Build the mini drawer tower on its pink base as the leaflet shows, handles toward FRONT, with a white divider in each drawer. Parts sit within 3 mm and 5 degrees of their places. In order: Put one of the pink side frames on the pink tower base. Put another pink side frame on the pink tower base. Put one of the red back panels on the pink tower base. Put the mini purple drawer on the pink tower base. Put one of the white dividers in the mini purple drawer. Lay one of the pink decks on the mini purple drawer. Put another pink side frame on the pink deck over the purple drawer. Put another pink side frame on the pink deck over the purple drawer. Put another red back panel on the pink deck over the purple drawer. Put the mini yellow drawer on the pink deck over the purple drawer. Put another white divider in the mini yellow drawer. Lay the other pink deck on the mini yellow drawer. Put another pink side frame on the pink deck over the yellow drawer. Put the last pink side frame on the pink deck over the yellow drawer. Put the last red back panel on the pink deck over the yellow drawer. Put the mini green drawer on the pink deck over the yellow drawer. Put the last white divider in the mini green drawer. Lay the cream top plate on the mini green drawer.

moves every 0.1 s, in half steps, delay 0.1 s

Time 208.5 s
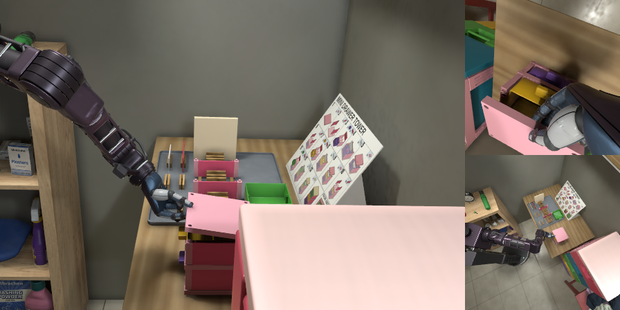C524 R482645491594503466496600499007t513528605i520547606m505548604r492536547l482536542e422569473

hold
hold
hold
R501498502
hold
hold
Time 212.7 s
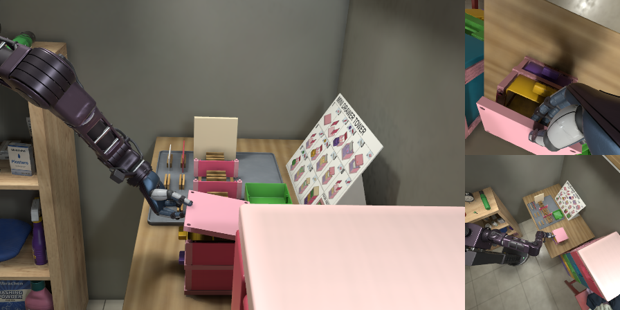C524 R482644491596503471500600510007t513528605i522546605m506549605r492536547l482536542e419567469

R501500502500492494500
hold
hold
hold
R498500501
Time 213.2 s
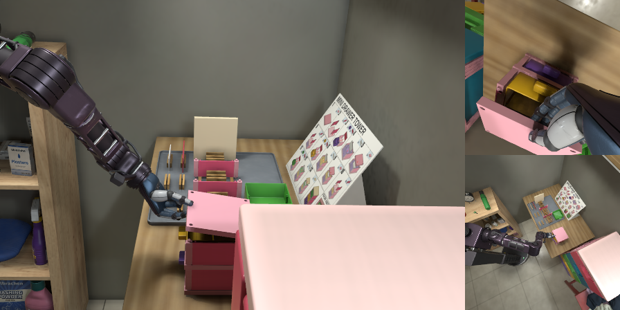C524 R483644491597501475502600510007t513528605i522546605m506549605r492536547l482536542e419567469

R498504501499500498500t507521492m499494497
R498506501
R498506501
R498506501
R496504502
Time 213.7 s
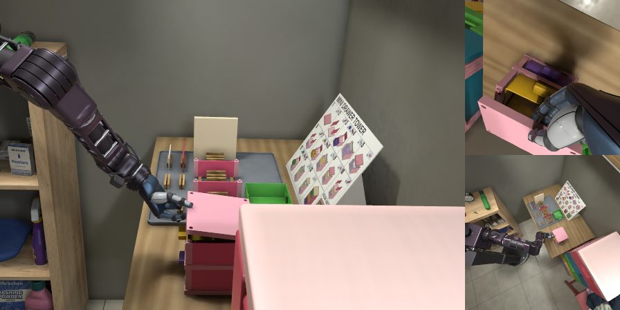C524 R483645491597500475502600510007t514527605i522546605m506548605r492536547l482536542e420567470

hold
R499500503
R501500502499500503500
hold
R499498503500500500500
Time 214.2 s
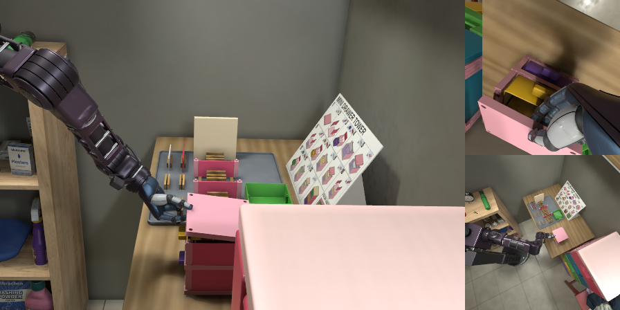C524 R483646491597501475502600509007t514527605i522546605m506548605r492536547l482536542e420568470

hold
hold
hold
R499490503496500502500
R499484503493500503500
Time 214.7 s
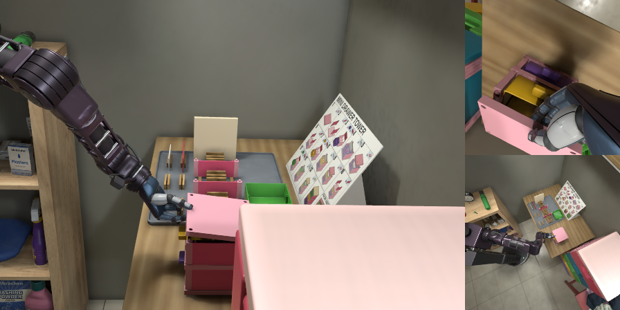C524 R483646491597501475501600509007t514527605i522546605m506548605r492536547l482536542e420568470

R499486503493500503500
hold
hold
hold
R498496501498500496500
R498494501497502493500
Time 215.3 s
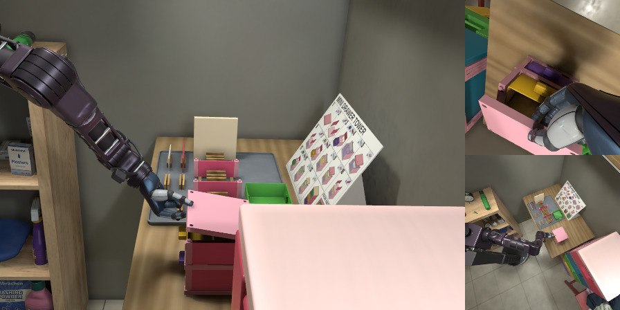C524 R483644491597502475499600505007t514527605i522546605m506548605r492536547l482536542e420567470

R499494503497502493500
hold
hold
hold
R498504501498502501500
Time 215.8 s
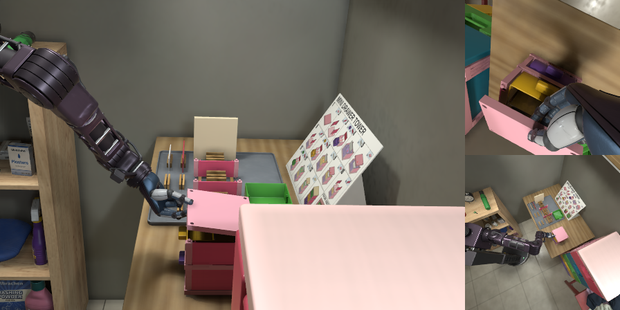C524 R483643491596498474503600504007t514527605i522546605m506548605r492536547l482536542e420567470

R499508503498504501500
hold
hold
hold
R498498501
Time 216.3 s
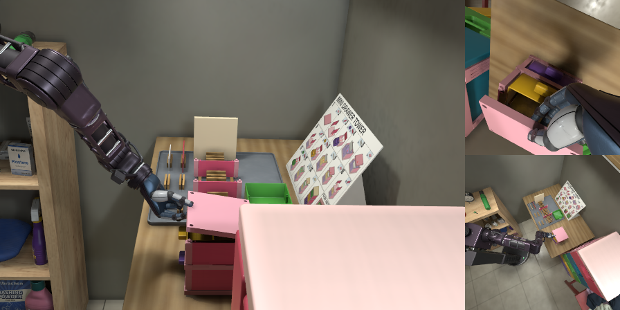C524 R483644491596499472502600503007t514527605i522546605m506548605r492536547l482536542e421568472

R500500500499500498500
R500504500
R498506501
R496506502
R496504502t505522491i495488495
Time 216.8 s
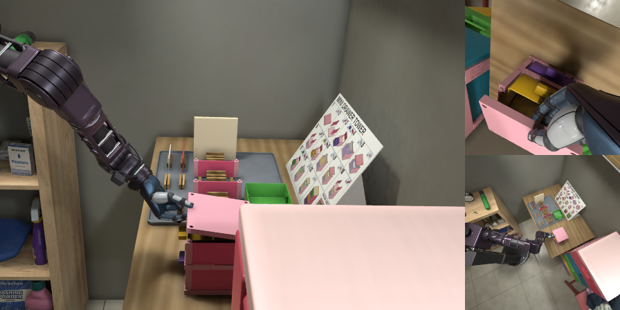C524 R483645491596498472503600503007t514527605i522546605m506548605r492536547l482536542e422568472

hold
hold
R501500502i498488495m500496498
hold
R501500502501500502500
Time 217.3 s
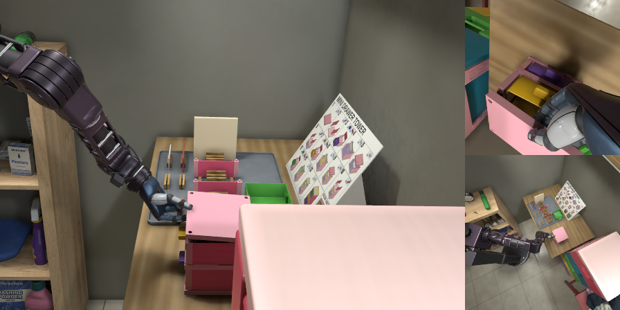C524 R483646491596498472503600503007t514528605i519547606m506547604r492536547l482536542e422569473

hold
hold
R500496500496500502500t503521492m499497499
R499494498492498506500
R499494498490496508500
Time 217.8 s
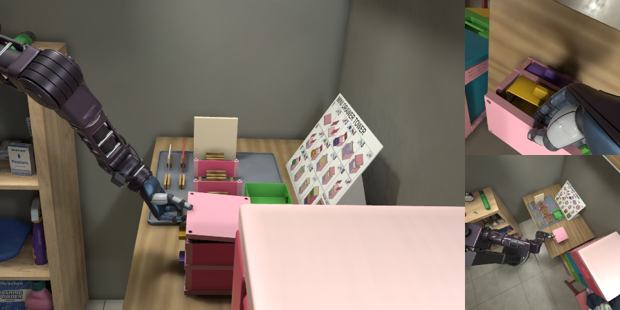C524 R483646491596500472501600502007t515528605i520547606m506548605r492536547l482536542e422568472

R498494501492498508500m500495498
R497494503495500504500
hold
hold
hold
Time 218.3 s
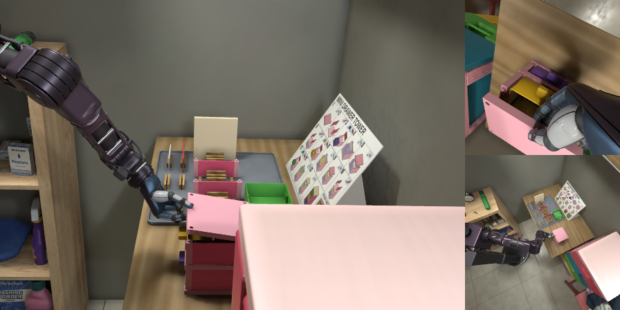C524 R483645491596503473496600497007t514528605i520547606m506548605r492536547l482536542e421568472

R498500501t502511497i499494498m499498499
R498502501t500501500i500499500m500499500
R494504502t500498500i500502500m500502500
R490506502t500496500i500504500m501504500
R486508502t500496500i500505500m500505500
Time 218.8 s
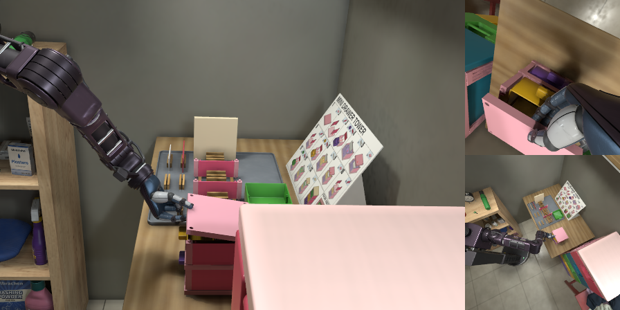C524 R482646491596503473496600497010t513526605i520548606m506549605r492536547l482536542e421568472

R481510501t500497500
R481508501m500503500
R481504501m500501500
R477500501
R472496501
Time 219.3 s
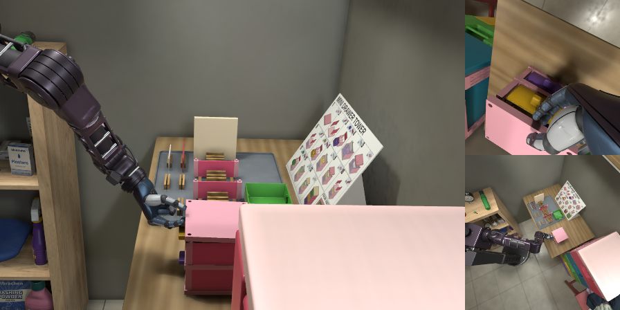C524 R478648491596503473496600497019t513523605i520553606m506555605r492536547l482536542e422568472

R472488501t500501500i499501500m500499500r500499502l500499501
R478482500m499499500r500499505l500498504
R487486499t499502499i500500499r500499504l500499503
Rl501499505
Rr500498503l500500503
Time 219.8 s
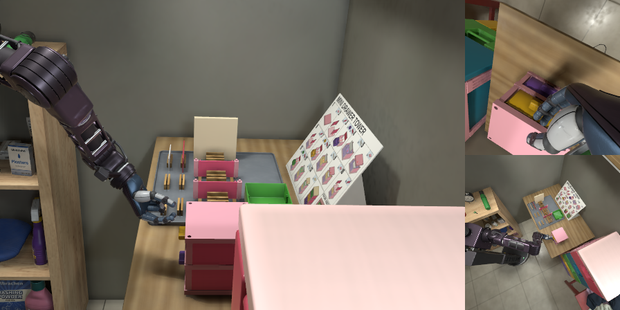C524 R473645490596503473496600497018t513524605i520554606m506554605r492534550l481534545e420567470

hold
Rr500499503l500500501
R499484503t500499500i500501500m500501500l500500501
R499458503r500501502l501499502
R498426501l500500501
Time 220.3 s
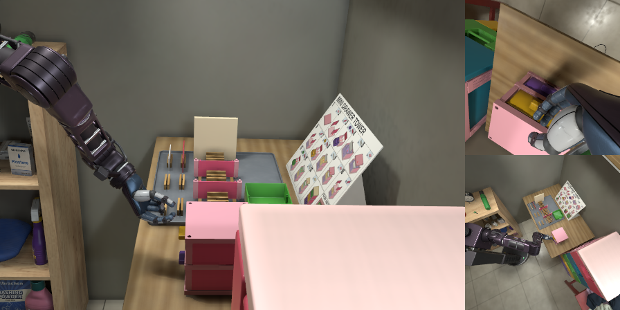C524 R473644490596503473496600497016t513525604i520554605m505554605r492533554l482534548e419566469

R498398501
R498380501l500500501
R499374503e444464459
R499374503e447468466
R501374502e452466473
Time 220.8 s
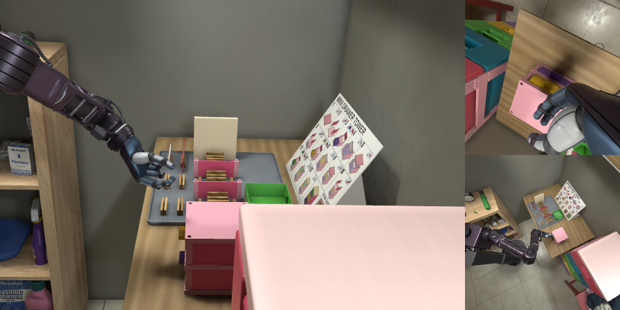C524 R473619490596504473495600497018t513524604i520554605m505555605r492534555l482533550e407557458

R500374500e460446487
R500374500e467416503
R500388504e472414512
R500414506
R500446504
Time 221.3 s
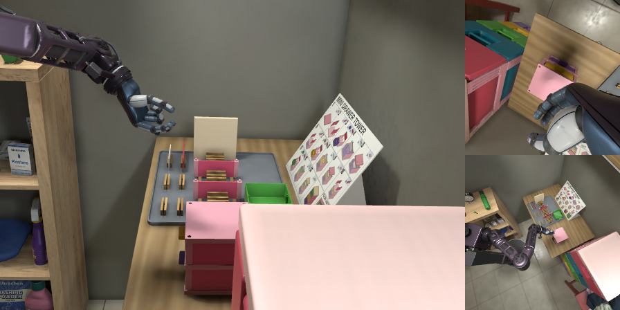C524 R473588490596504473495600497018t513524604i520554605m505555605r492534555l482533551e396541455

R501478502
hold
hold
hold
hold
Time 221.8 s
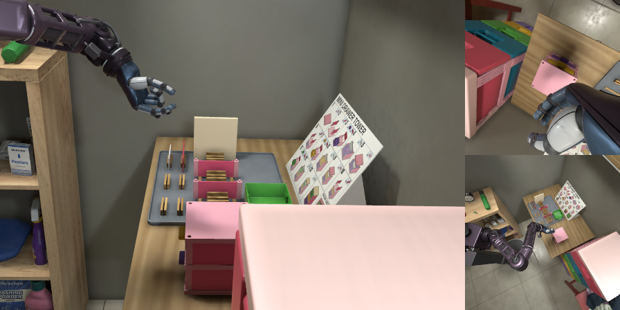C524 R473582490596503473496600497018t513524604i520554605m505555605r492534555l482533551e394538455

hold
hold
R500500504
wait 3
B502497496
B509490485
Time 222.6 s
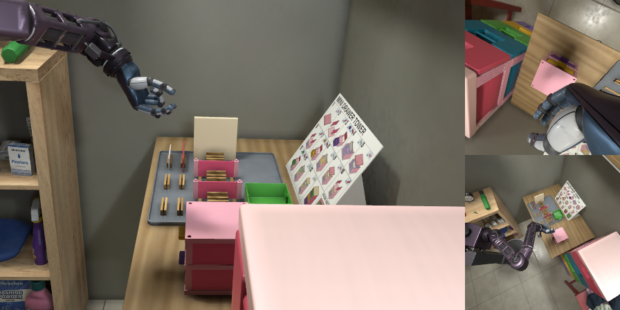C524 R473582490596503473496600497018t513524604i520554605m505555605r492534555l482533551e395538455

B518480470
B526470456
B532461444
B536455436
B538452432
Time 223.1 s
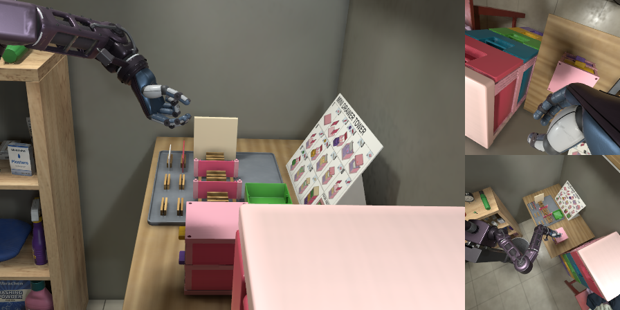C524 R483582473592503461496600497018t513524604i520554605m505555605r492534555l482533551e402538448

B537454433
B535457437
B531462444
B524471458
B516482473
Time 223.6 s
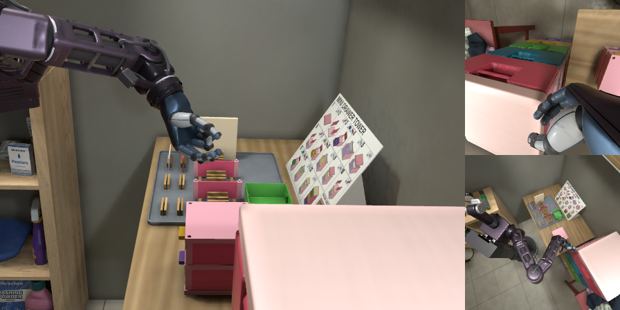C524 R497582435580503440495600499018t513524604i520554605m505555605r492534555l482533551e411538430

B507491487
hold
hold
hold
hold
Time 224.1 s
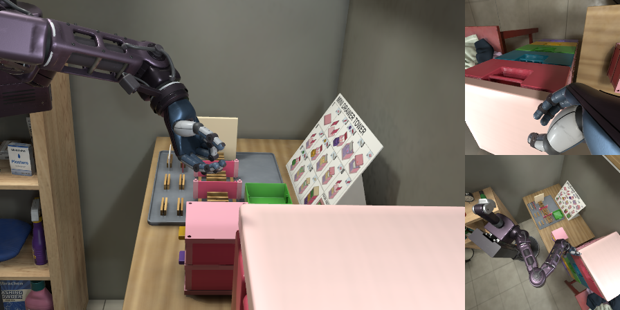C524 R497581427577503436495600499018t513524604i520554605m505555605r492534555l482533551e412538426

hold
hold
hold
R497504525514500498500
R501512549529500497500
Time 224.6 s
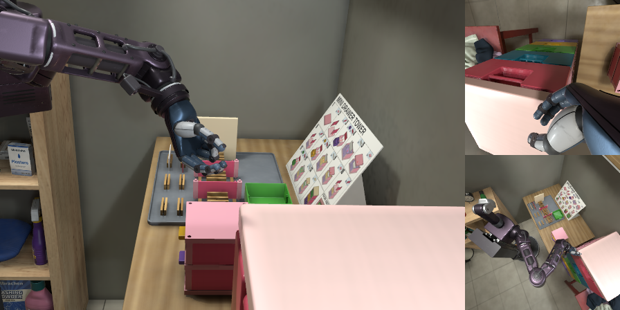C524 R498582426577503436495600499018t513524604i520554605m505555605r492534555l482533551e412538426

R501518575545502494500
R502522592558502493500
R501526601563500491500
R500528604566500492500e511542489
R499528607566500496500e518546490
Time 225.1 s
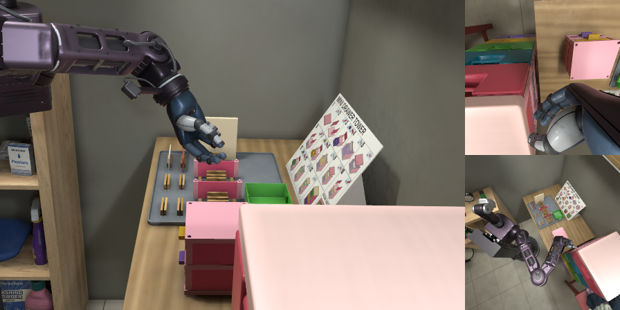C524 R498587445577524441500592539018t513524604i520554605m505555605r492534555l482533551e414543425

R502528608566500503500
R501530612565498510500
R503532616564496514500
R503532620562494519500
R503534620562492524500
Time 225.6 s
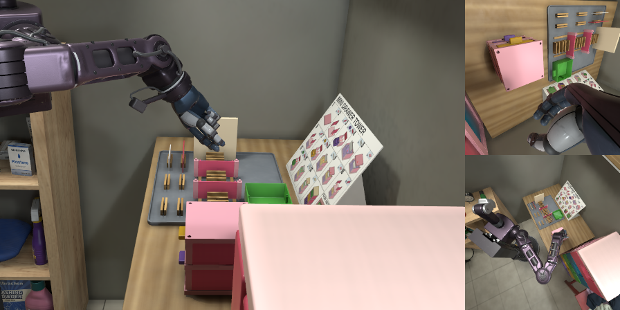C524 R497596473575555464498557582018t513524604i520554605m505555605r492534555l482533551e421552424

R502536623557492528500
R503536627552494530500
R505538630546494533500
R505538630538494534500
R505540630532494534500
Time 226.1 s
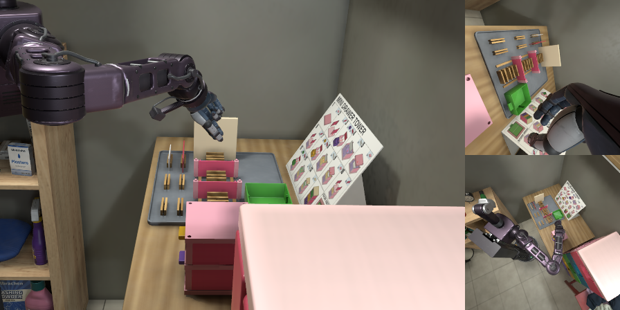C524 R497606505558581501485510598018t513524604i520554605m505555605r492534555l482533551e440560429

R504540633527494534500
R502540634522498532500
R501540632515500526500e582548583
R500542634511502521500e580544597
R502540634505504517500
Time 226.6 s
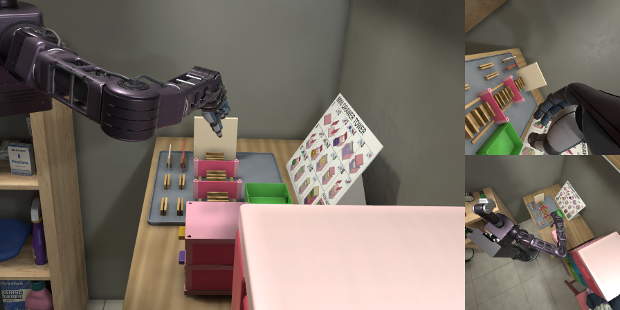C524 R497616539533592521483484597018t513524604i520554605m505555605r492534555l482533551e464572447

R500540634501506513500
R499540633500506504500
R496540634497508497500
R496540634496510491500
R496544634494510485500
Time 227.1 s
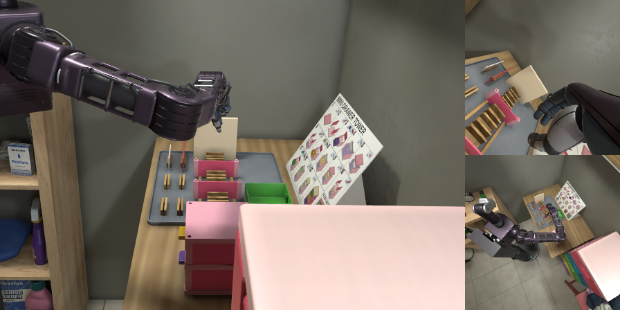C524 R497626573525595521489481598018t513524604i520554605m505555605r492534555l482533551e478583476

R495550628493510479500
R494568615493510477500
R495590597494508481500
R497612566496506486500
R497624538498504490500e459560558
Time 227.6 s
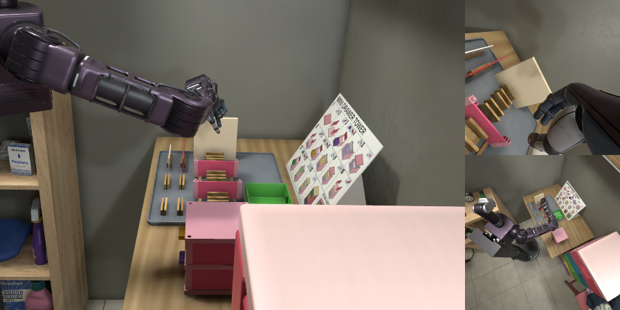C524 R497642603539591513495488599018t513524604i520554605m505555605r492534555l482533551e477596508

R497608514
R497578503
R497542499
hold
hold
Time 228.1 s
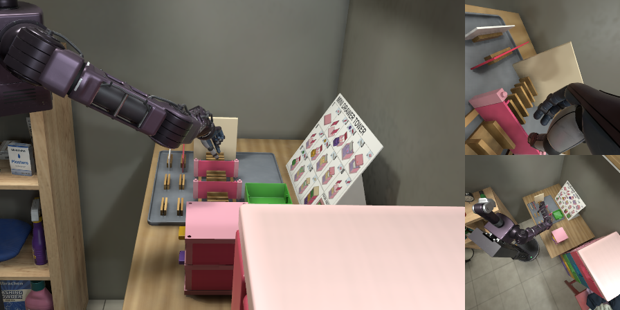C524 R497664608543590511496489599018t513524604i520554605m505555605r492534555l482533551e469606517

hold
hold
R497500499
R497500497
hold
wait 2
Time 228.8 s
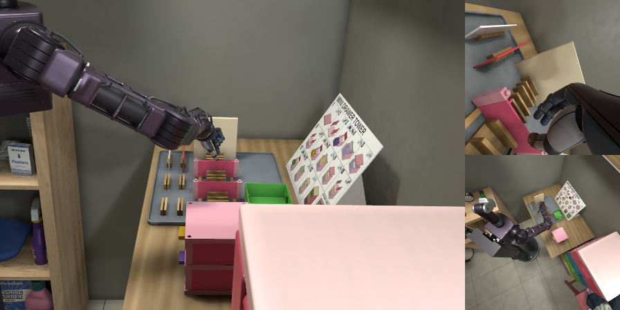C524 R497665607543589511496489599018t513524604i520554605m505555605r492534555l482533551e469607517

R498516501
R498532501
R497542499497498499500
R499538498
R499524498
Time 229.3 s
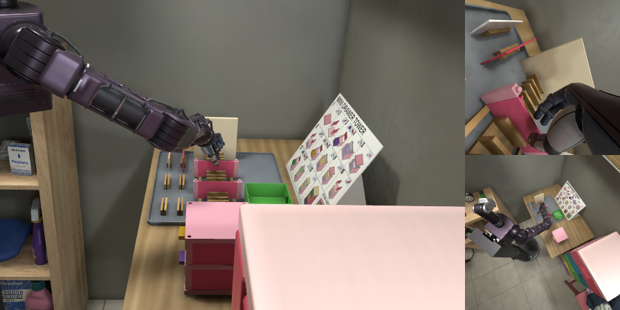C524 R497670607543589511496490599018t513524604i520554605m505555605r492534555l482533551e467609519

hold
R496500502
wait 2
R498498501
Rt500504500i500496500m500495500
hold
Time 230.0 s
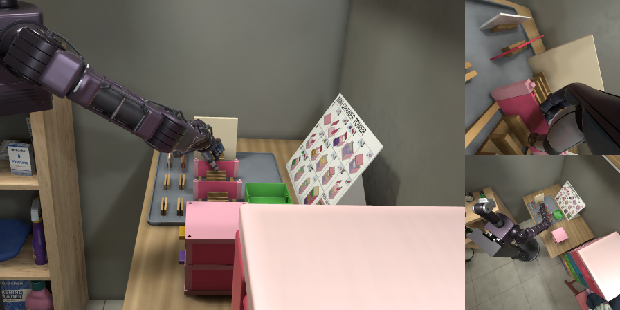C524 R497673607543589511495490599018t513524604i520554605m505555605r492534555l482533551e466610520

Rt500504500i500495500m500495500
Rt500504500i500495500m500495500
Ri500495500m500495500
Rt500504500i500495500m500495500
Rt500504500i500495500m500495500
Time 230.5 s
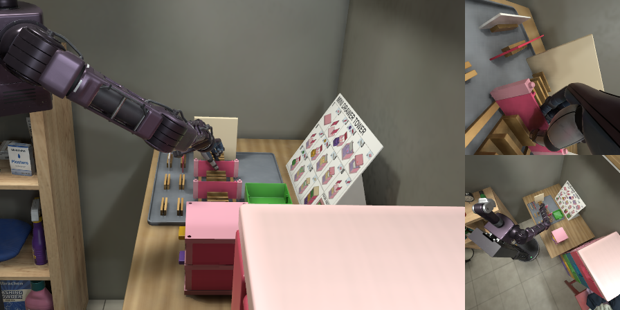C524 R497673607543589511495490599004t513530604i520547605m505546606r492534555l482533551e466610520

Rt500504500i500495500m500496500
Rt500501499i499499499m500498499
Rt501506497i499498498m499497497r500500499l501500498
R498496501t501507497m499497497r500500497
R498474501t501508498i499497499m500496498
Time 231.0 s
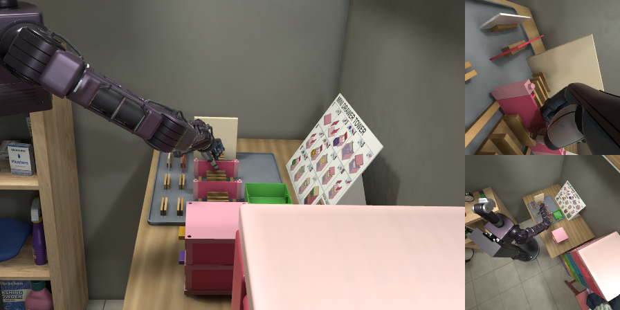C524 R497673607543589511495490599000t513531604i520544605m505544605r492534555l482533550e466610520

R498446501l500500498
R497408499r500500498l500500498
R497386499r500500498
R497418499t500507498r500500498l500500498
R498466501
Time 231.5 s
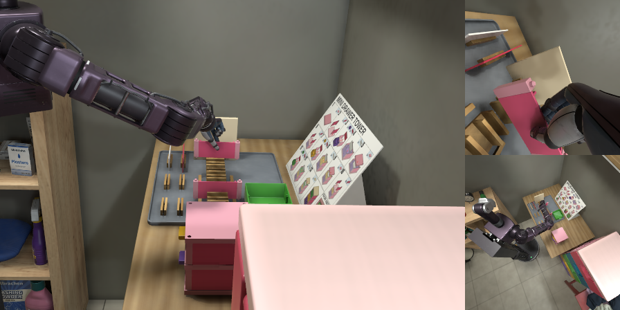C524 R497654607544589511495490599000t513532604i520544605m506544605r492533551l482533547e472603515

Rr500501498l500500498
hold
hold
R496468502
R496434500r500501499l500501499e520464491
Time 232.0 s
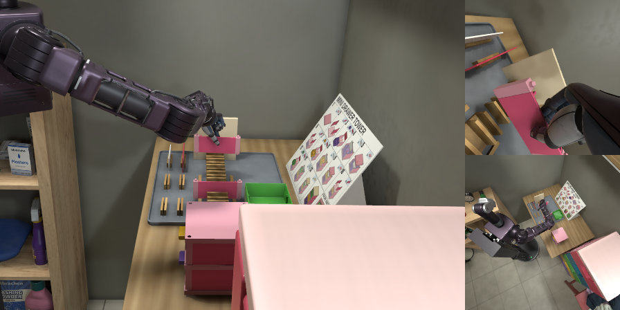C524 R497653607543589511495490599000t513532604i520544605m506544605r492534549l482533545e473601514

R498398490498500501500
R498384475495500504500
R500400439491500510500
R501434400485498517500
R503466373483498520500
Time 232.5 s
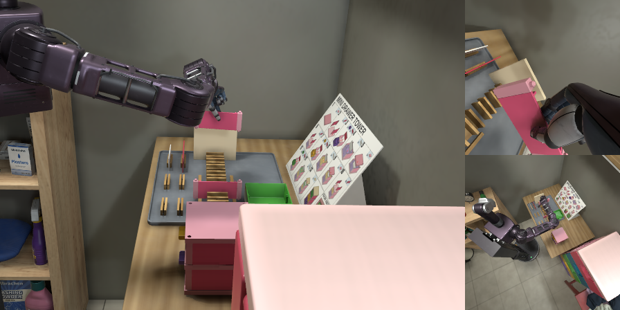C524 R497629598539592507495494600000t513532604i520544605m506544605r492535548l482534544e479589508

R504488364484498520500
R503498362487498521500e493472384
R502500360491498519500e482470380
R501498358494498518500
R501500358499498513500
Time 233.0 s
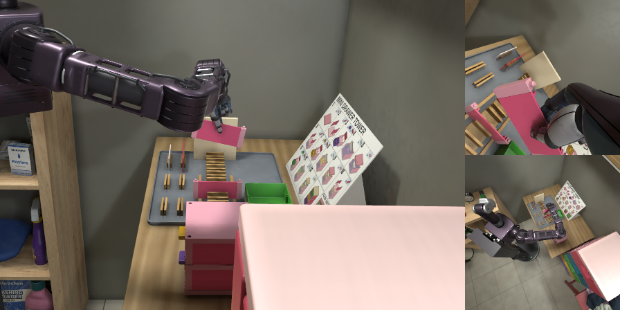C524 R498627564524597498494503600000t513532604i520544605m506544605r492535548l482534544e480580480

R501500358502498510500
R500500359505498507500
R500500359506498504500
R500500361507500501500
R500500361508500494500
